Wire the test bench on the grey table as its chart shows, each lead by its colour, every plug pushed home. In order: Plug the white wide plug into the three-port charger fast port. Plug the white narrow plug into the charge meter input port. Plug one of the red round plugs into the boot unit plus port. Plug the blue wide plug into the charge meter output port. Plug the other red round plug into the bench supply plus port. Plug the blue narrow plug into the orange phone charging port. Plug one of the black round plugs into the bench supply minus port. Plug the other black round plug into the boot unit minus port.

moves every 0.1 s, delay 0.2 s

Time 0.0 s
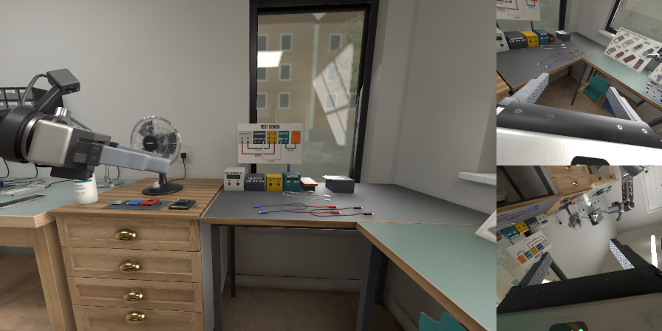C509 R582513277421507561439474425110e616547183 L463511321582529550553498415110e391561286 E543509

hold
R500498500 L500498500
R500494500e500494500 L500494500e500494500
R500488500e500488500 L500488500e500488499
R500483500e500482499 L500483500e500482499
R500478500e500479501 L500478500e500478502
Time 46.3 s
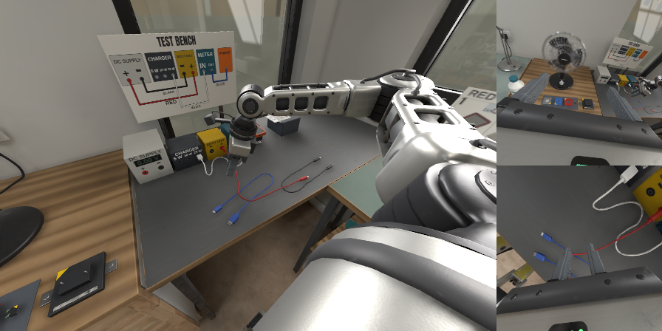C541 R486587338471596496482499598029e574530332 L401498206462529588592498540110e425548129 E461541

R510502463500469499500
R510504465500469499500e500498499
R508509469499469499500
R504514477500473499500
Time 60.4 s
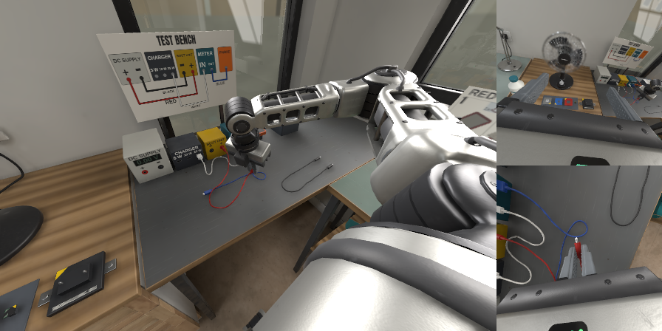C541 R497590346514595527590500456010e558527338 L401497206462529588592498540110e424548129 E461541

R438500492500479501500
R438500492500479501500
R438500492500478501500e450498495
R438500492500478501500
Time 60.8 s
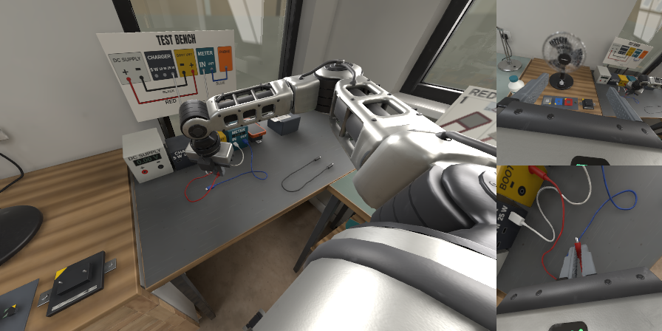C541 R470590342505595530599499486010e535527339 L401497206462529588592498540110e424547129 E461541

R438500492500479501500
R438500492500479501500
R440501492501479500500
R442501494501479501500
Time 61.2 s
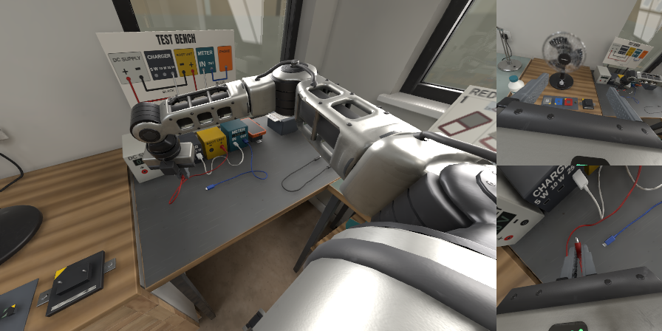C541 R444590338495595529598500517010e514528334 L401497206462529588592498540110e424547129 E461541

R452505501500480501500e466507482
R464509508500483501500e474506485
R478511512500489501500
R489510513500495500500
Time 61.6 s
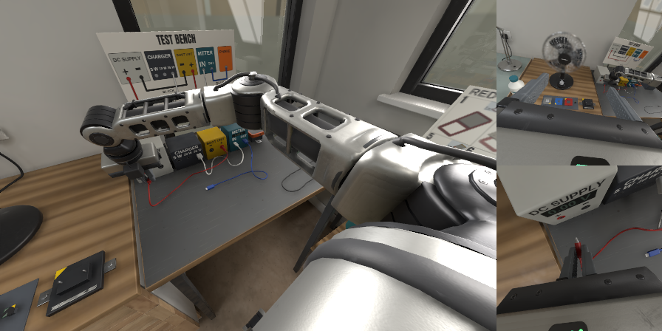C541 R419593337486595526588500548010e499531326 L401497206462529588592499540110e425548129 E461541

R496506509
R499503504
hold
R500500501
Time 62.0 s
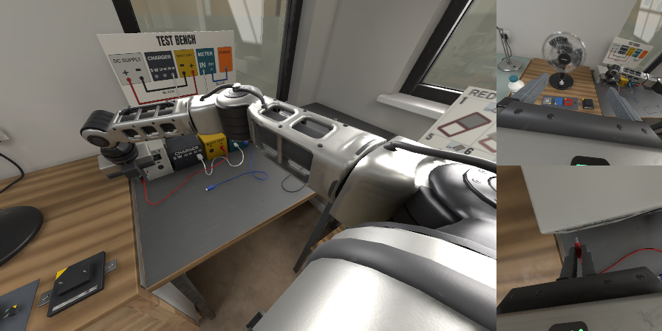C541 R416596340485596525585500552010e496534324 L401498206462529588592498540110e425548129 E461541

hold
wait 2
R501500502
R501500503501500501500
R501500505
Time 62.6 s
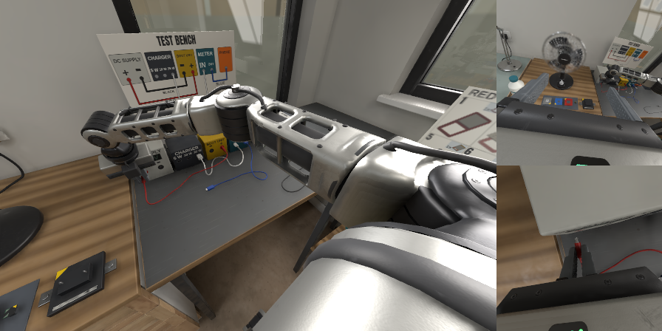C541 R416596341485595526585500552010e496534324 L401498206462529588592498540110e425548129 E461541

R502500507
R501500507
R499500505
R497500505
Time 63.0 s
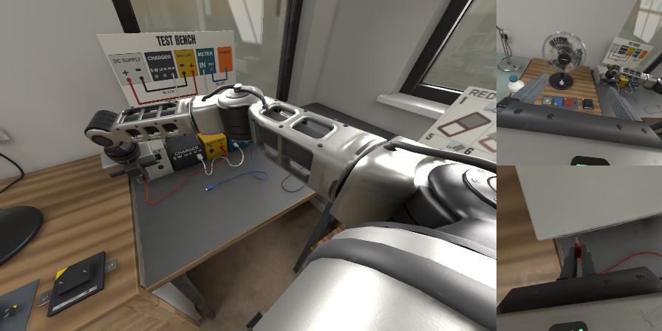C541 R417596343484595526585500552010e497534325 L401498206462529588592498540110e425548129 E461541

R496500506
R495499509
R494499510
R494499510
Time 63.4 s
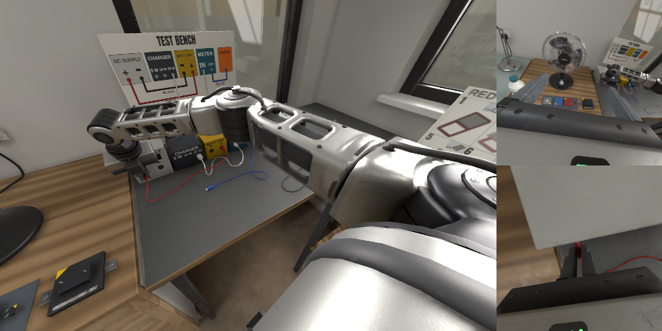C541 R416596345485596525585500552010e495535324 L401497206462529588592498540110e424548129 E461541

hold
hold
R498499505
R499499502
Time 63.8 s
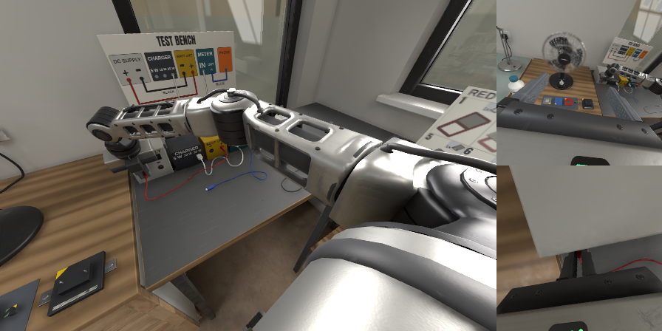C541 R415596346485596525585500552010e494535323 L401497206462529588592498540110e424548129 E461541

R500499500
hold
R500499500
hold
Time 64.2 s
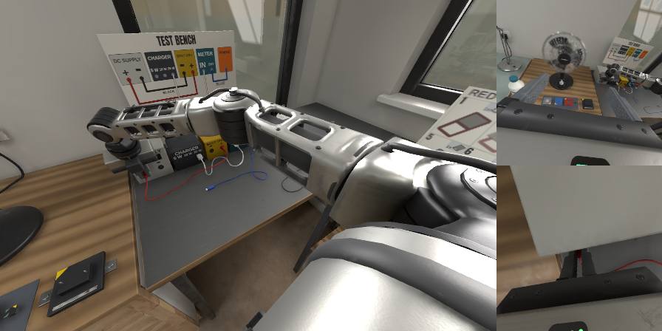C541 R415596346484595526585500552010e495535323 L401498206463529588592498540110e425548129 E461541

hold
R500499500501500500513
hold
R500499500500500500500
hold
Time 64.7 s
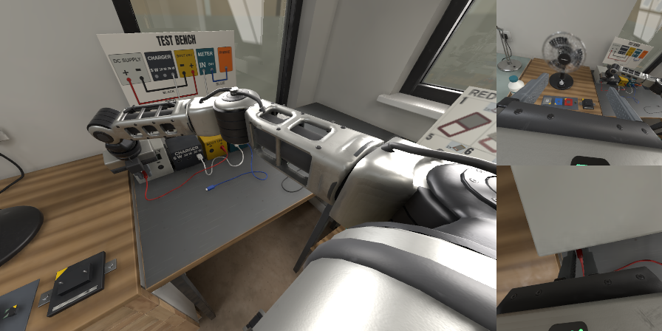C541 R415596346484595527585500552023e495534323 L401498206462529588592498540110e425548129 E461541

R501498499
R502493497
R504484496500499500500
R506476493500497500500
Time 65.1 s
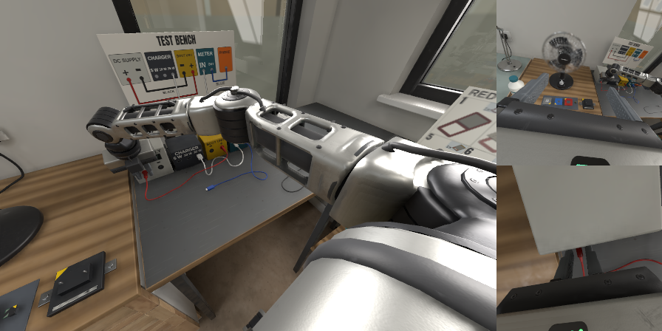C541 R416595345484595526585500552023e496534324 L401498206463529588592498540110e425548129 E461541

R512477494500492500503
R521487497500484500500e529489518
R530496500500477500500
R536500502500473500500
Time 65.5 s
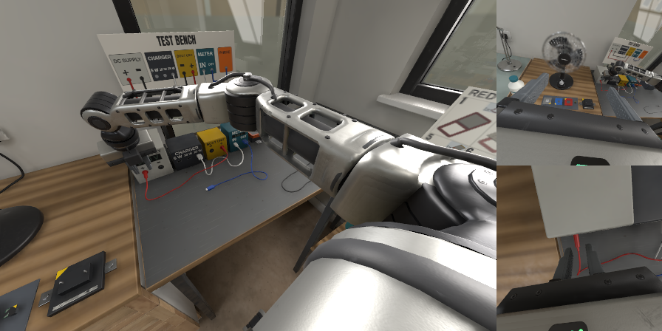C541 R421586343480595525578500563026e504529329 L401497206463529588592498540110e425548129 E461541

R539502502500471500500
R541502501500470500500
R541502501500470500500
R541502501500470500500e547503507
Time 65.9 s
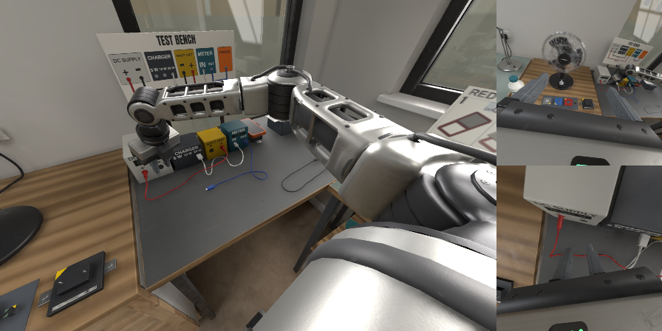C541 R437586344472595515546500589026e525529338 L401497206463529588592498540110e424548129 E461541

R541502501500470500500e545502503
R541501501500470500500e544501500
R542502501500470500500
R541501502500470500500
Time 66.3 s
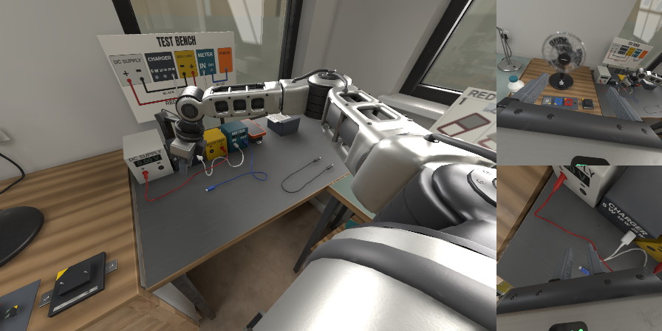C541 R455587344467594502503499600026e545531339 L401498206463529588592498540110e425548129 E461541

R536505500499470500500
R528510498500470500500
R517515497500475500500
R505519496500482500500
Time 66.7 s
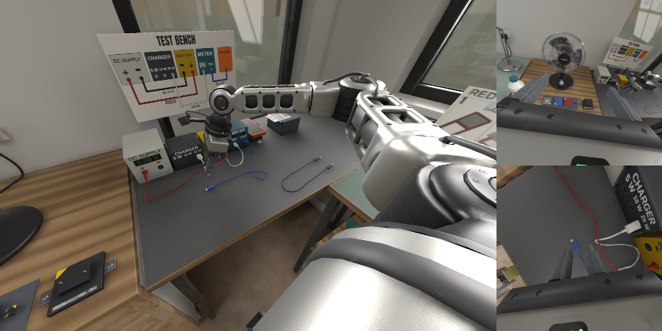C541 R470589344469594487460499591026e558533338 L401497206463529588592498540110e424548129 E461541

R498518496500490499500
R497512498500496499500
R498506499
hold
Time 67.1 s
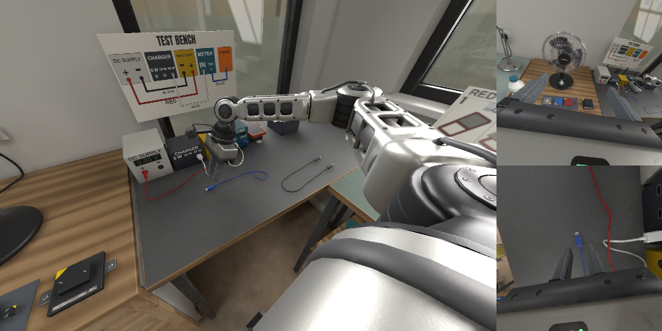C541 R471596343472594482444500583026e557536338 L401497206462529588592498540110e425548129 E461541

hold
hold
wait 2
R500502500
R499504499
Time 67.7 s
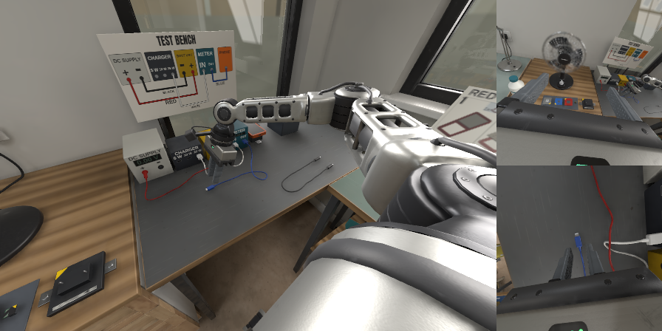C541 R471596343472594482444500583026e556537338 L401497206462529588592498540110e425548129 E461541

R497509498
R495513497
R495515496
R495515496
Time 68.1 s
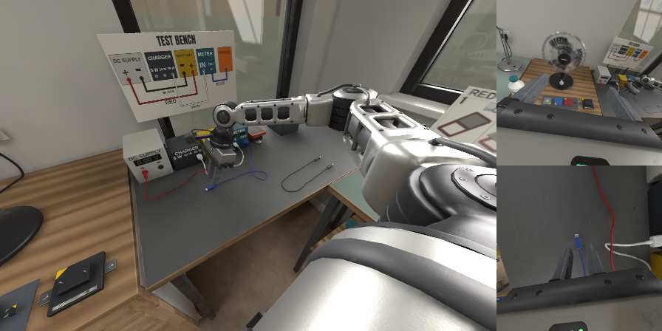C541 R470600342473594482444500583026e555538338 L401497206462529588592498540110e425548129 E461541

R497511497e495500501
R498506498e499499500
hold
R500501500
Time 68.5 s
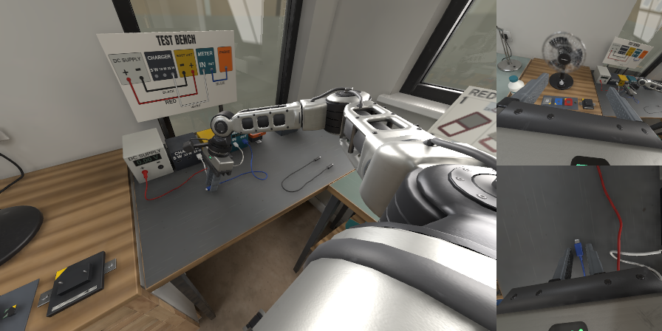C541 R468605341473594482444500583026e553540338 L401498206463529588592498540110e425548129 E461541

hold
R499500500500499500474
hold
R500500500
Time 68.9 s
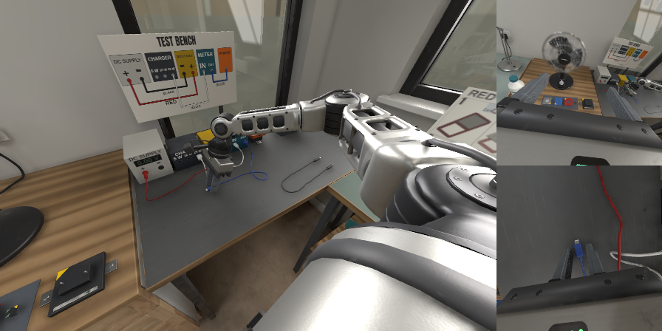C541 R468605341473594482444500583018e553540338 L401498206462529588592498540110e425548129 E461541

hold
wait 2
R500494500
R501486501500501500500
R505475505500505500500
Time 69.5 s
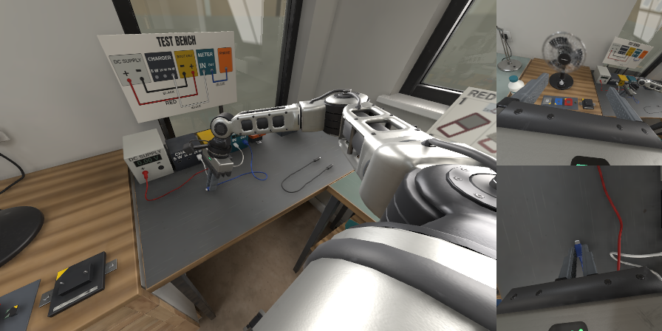C541 R468605341473594481443500582012e553540338 L401498206462529588592498540110e425548129 E461541

R510468511500511500500
R519472522500519500500
R527481531500525500500
R533491537500528501500
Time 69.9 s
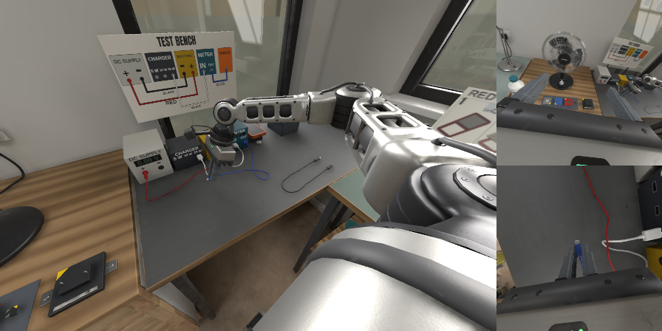C541 R473593346470594486458499591012e559536337 L401498206463529588592498540110e425548129 E461541

R534497539500530500500e528495491
R535500540499530500500e524494491
R535500541500530500500
R536500540500530500500
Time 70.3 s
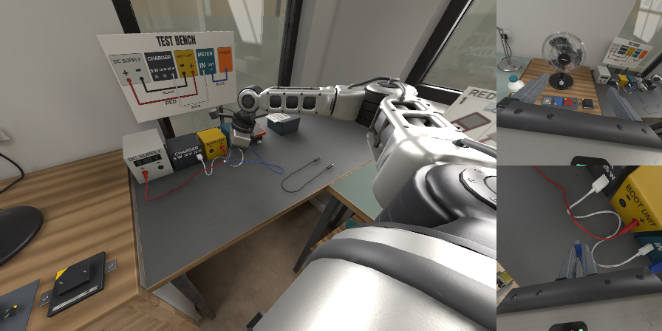C541 R487590362466594500500500600012e571533333 L401497206462529588592498540110e425548129 E461541

R537501540500531500500
R537500540500530500500
R537500539500530500500
R535501539501530500500
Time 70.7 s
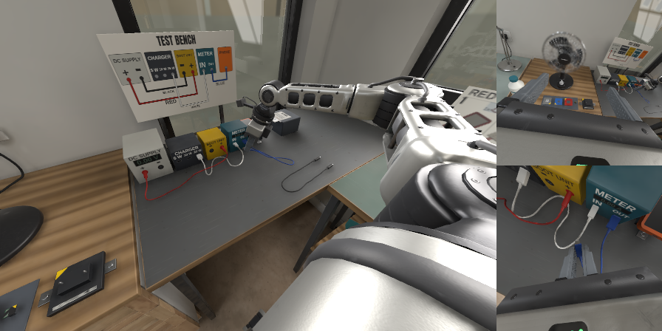C541 R503590380469594514544501590012e578533330 L401497206463529588592498540110e425548129 E461541

R532502538501530499500
R521506534500527499500
R510509529500522500500
R500511521501514500500
